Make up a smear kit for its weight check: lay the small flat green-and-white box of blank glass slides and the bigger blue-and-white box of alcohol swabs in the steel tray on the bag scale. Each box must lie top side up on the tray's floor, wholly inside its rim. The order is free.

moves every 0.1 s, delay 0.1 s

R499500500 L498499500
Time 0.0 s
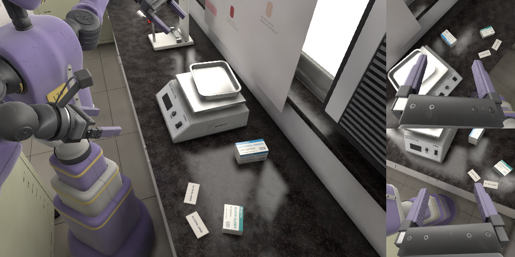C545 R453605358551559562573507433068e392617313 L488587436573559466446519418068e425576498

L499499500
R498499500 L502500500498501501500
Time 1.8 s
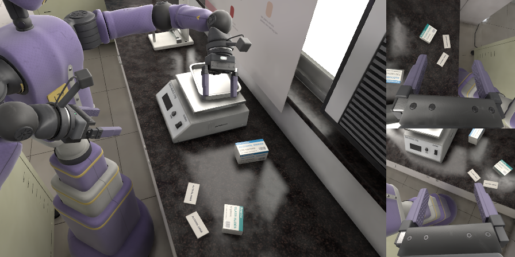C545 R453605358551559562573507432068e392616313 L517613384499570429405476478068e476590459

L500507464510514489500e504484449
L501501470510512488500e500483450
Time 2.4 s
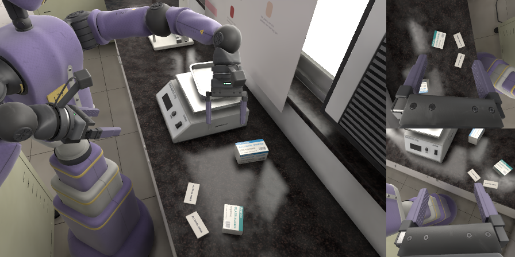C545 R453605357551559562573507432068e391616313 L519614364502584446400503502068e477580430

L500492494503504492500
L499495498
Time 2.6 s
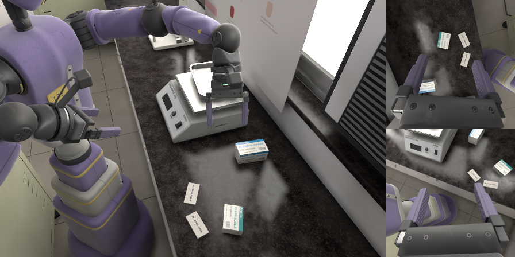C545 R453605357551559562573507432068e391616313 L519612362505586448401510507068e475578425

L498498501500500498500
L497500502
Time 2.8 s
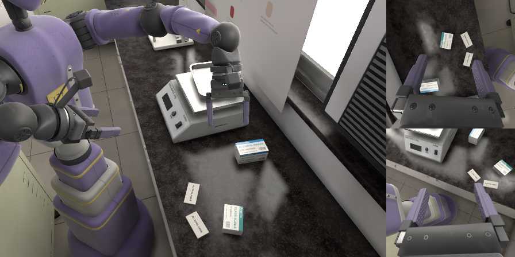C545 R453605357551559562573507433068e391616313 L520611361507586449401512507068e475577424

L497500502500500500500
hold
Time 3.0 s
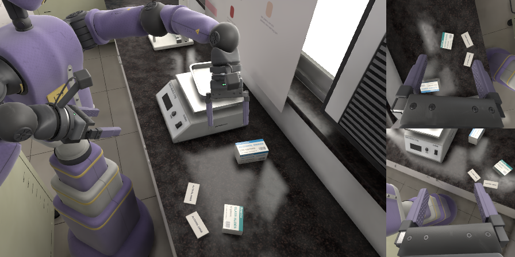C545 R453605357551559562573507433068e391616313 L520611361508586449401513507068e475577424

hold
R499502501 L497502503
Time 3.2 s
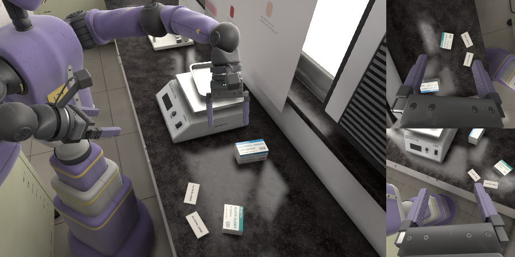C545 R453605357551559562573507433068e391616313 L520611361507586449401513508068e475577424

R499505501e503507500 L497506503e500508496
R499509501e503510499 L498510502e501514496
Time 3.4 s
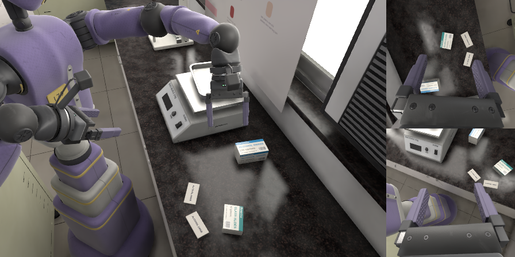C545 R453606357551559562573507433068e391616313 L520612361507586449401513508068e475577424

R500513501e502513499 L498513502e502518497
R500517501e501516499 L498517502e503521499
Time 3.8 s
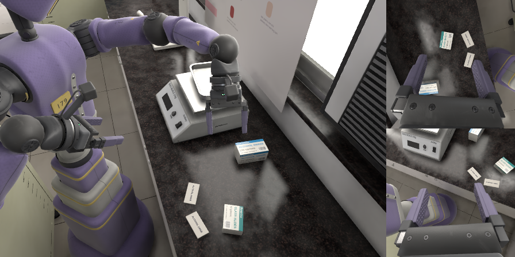C545 R453613357551559562573507432068e391622312 L520619361507586449401513508068e476584425

R499522501e500520499 L498522503e503524499
R499521501e501520499 L498521502e503524498
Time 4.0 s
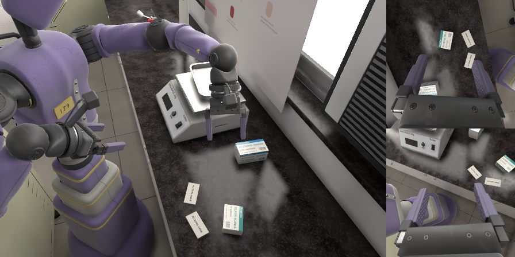C545 R453617357551559562573507433068e390626312 L520623361507586449401513507068e477589426

R499519501e502519499 L498520502e503523498
R499519501e502519499 L497519502e503522498
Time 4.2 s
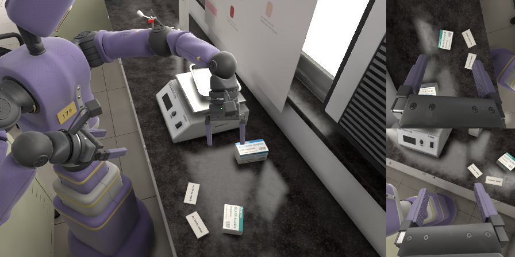C545 R453623357551559562573507432068e390630311 L520629361507586449401513507068e478594426

R499518501e503519498 L497517502500500500500e503521498
R499518501e504520498 L498519502e503523498
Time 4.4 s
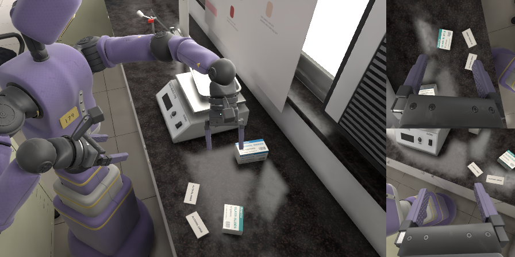C545 R453628357552559562573507432068e390635311 L520634361507586449401513508068e478598427

R499520501e504521499 L498521502e503524498
R499521501e502522499 L498521502e504524498
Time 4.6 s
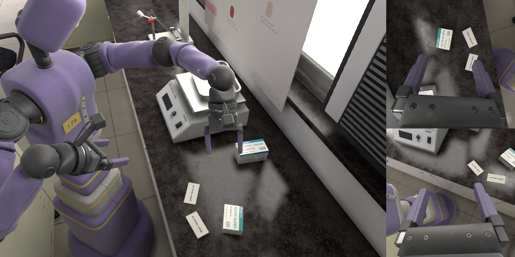C545 R453632357552559562573507432068e390639310 L520638361507586449401512507068e479603428

R499520501e503520499 L498519502e503523498
R499520501e503520498 L498520502e504523498
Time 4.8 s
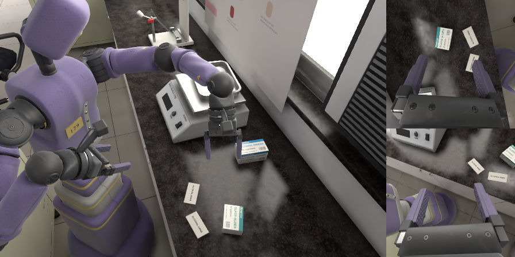C545 R454637357552559562573507432068e390643310 L520643361507586449401512507068e480608429

R499520501e504521498 L498521501e504524498
R499521501e504522498 L498521501e504525498
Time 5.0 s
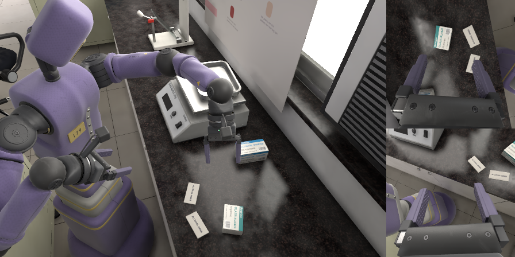C545 R453641357551559562573507433068e390648309 L520648361507586449401512507068e481612429

R499522501e503523499 L498521502e504525498
R499522501e503522499 L498522502e504525499
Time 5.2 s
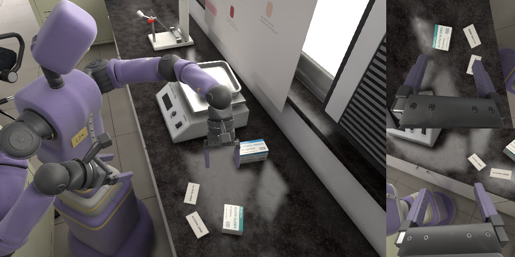C545 R454645357551559562573507432068e390652309 L520651361507586449401513508068e482617430

R499520501e503521498 L498521502e504524498
R499520501e504521498 L498520501e504524498
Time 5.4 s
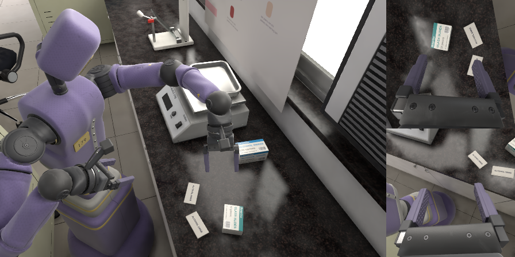C545 R454650357551559562573507433068e390657309 L520656361507586449401513507068e483622431

R499521501500500501500e504522498 L499520501e504525498
R499521501e503522498 L499521501e505525498
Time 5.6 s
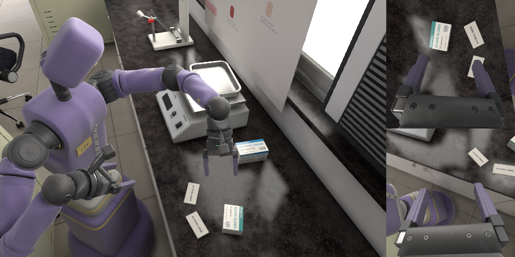C545 R454654357552559562573507432068e391662308 L520661361507586449401512507068e484627431

R499520501e502521498 L498521502500500501500e505524498
R499518501e503520498 L498518502e504523498
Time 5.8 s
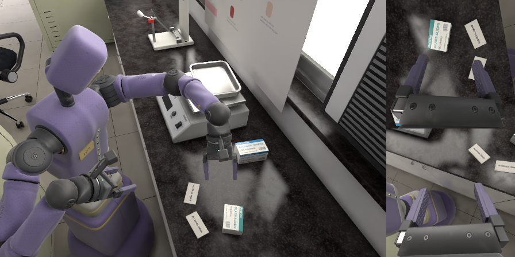C545 R454660357551559562573508432068e391666307 L520667361507586449401512507068e485633432

R499518501e503520498 L499517501e504522498
R499520501e502521498 L499520501e505523499
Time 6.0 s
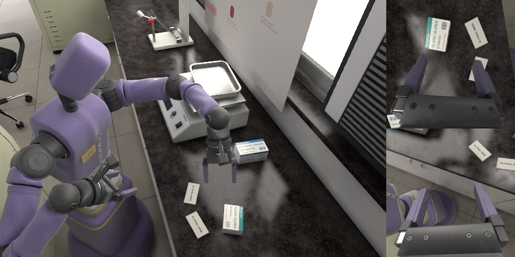C545 R454664357551559562573508432068e391670307 L520671361506586449401512507068e486637432

R499519501e503521498 L498519501e505523499
R499517501e503520498 L498518501e505523499
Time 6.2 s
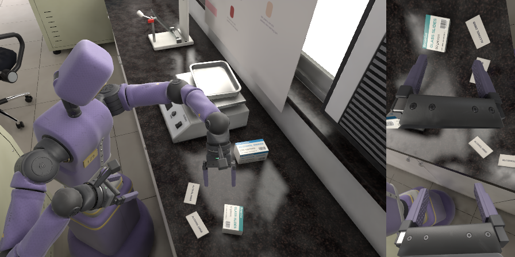C545 R454669357551559562573508432068e391675306 L520675361506586449401512507068e487642433

R498517501e502519498 L499517501e505522499
R498518501e502519498 L499517502e505522499
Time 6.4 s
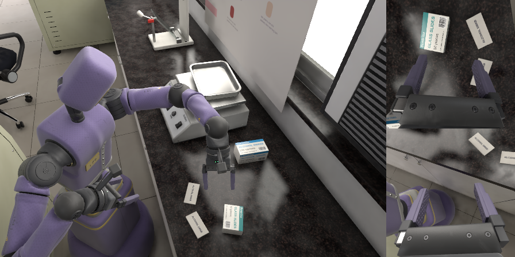C545 R454673357551559562573508432068e392679306 L520679361506586449401512507068e488647433

R499519501e502519498 L498518501e505524499
R499517501500500499500e502518498 L498517501500500499500e505523499
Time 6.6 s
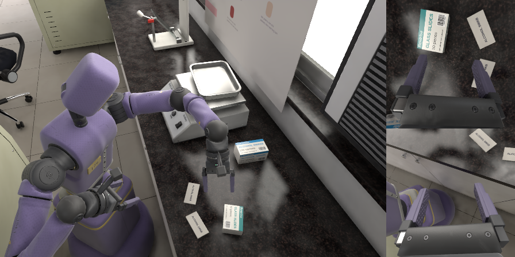C545 R453677357551559562573508432068e392682305 L520683361507586449401512507068e489651434

R499514501e504517497 L499514501e505522499
R498510501e507515497 L499509501e504519497
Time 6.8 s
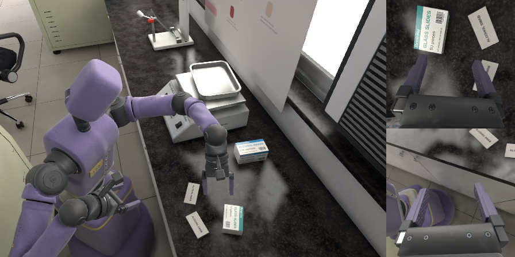C545 R453681357551559562573507432068e391686305 L519687361507586449401513507068e490656434

R498506501e505509498 L498505501e503514497
hold
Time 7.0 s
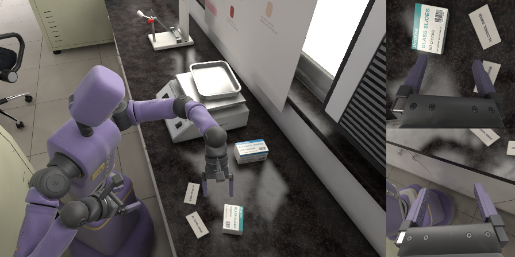C545 R453683357552559562573507432068e392689304 L519689361507586449401513507068e491660434

hold
hold
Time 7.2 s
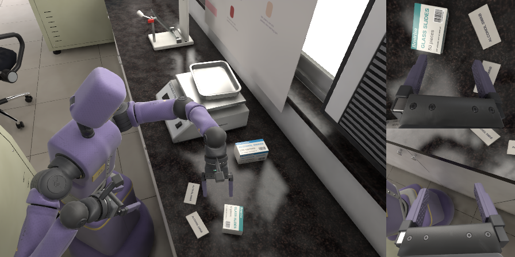C545 R453683357552559562573507432068e393690304 L519689361507586449401513507068e491661435

hold
hold
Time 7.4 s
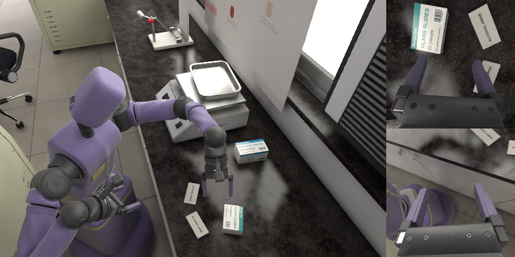C545 R453683358552559562573507432068e392690304 L519689361507586449401513507068e491661435

L507502497
L514504492
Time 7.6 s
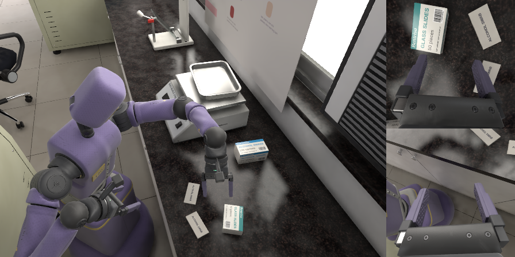C545 R453683358552559562573507432068e392690304 L520689361507586449401513507068e491661434

L518505489
L520505489
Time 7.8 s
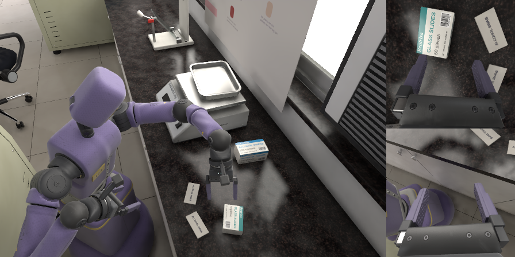C545 R453683357552559562573507432068e392690304 L524690359507586449401512508068e491662431

L518505490
L513505492499500499500
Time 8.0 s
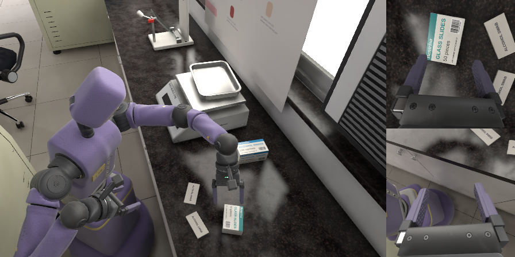C545 R453683357552559562573507432068e392690304 L528691356507586449401512508068e490662425

L507509494
L502514495
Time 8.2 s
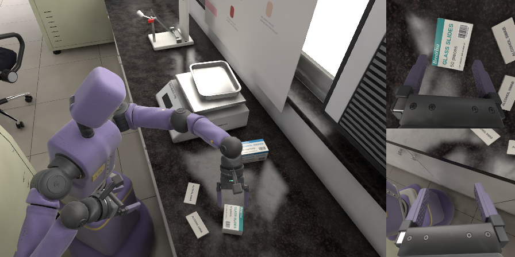C545 R453683357552559562573507432068e392690304 L531693354507586449401513508068e489663419

L500517495
L500517496
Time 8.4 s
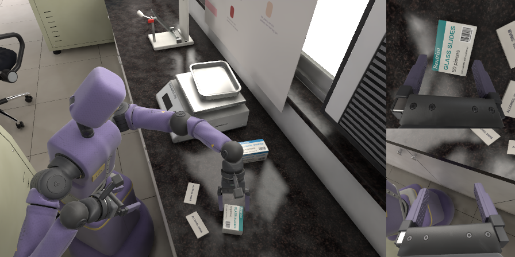C545 R453683357552559562573507432068e392690304 L532695353507586449401513508068e489664417

L500515497
L498513498500500501500
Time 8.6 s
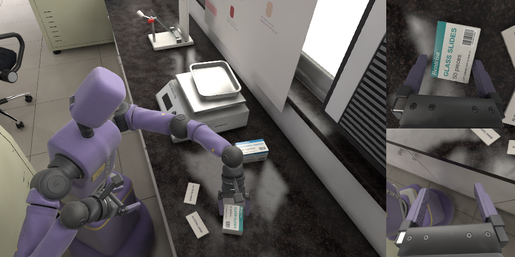C545 R453683357552559562573507432068e392690304 L532700351507586449401513508068e489666416

L491509500500502504500
L485504502501504506500
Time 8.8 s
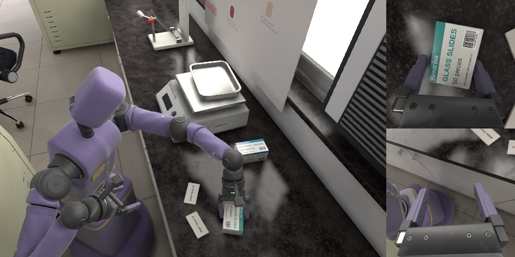C545 R453683357552559562573507432068e392690304 L532703350505586449401511508068e488667414

L482502503501505508500
L482503503501505508500
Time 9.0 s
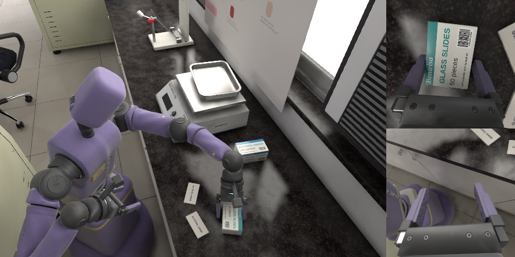C545 R453683357552559562573507432068e392690304 L529703350499586450401506512068e488668414

L487502503
hold
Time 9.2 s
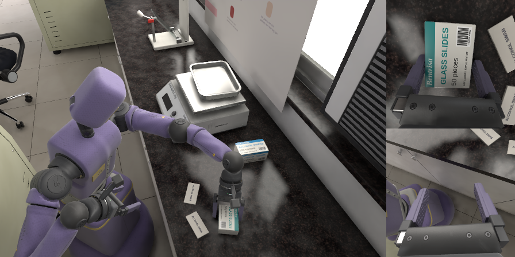C545 R453683357552559562573507432068e392690304 L527704351494586450401501514068e488668413

hold
hold
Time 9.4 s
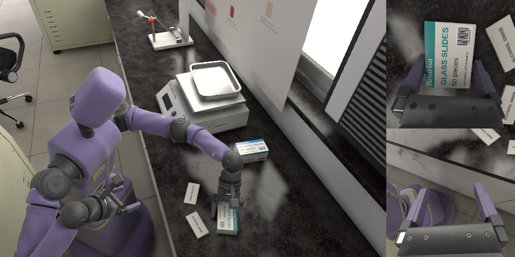C545 R453683357552559562573507432068e392690304 L526704351493587450401500515068e488669414

L497500502500500501497
L497500502500500501497
